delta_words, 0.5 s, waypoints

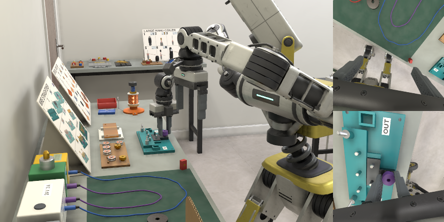R -15 549 1607, 0 100 1, 86 0 51, 27. L 65 335 1173, 0 100 0, -48 0 88, 110. Base. Camera 1413, 0 28 96, 100 1 0

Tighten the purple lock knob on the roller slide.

R left 1 near 1 tipnear 1 cw 67 close 27 L right 0 B499500500
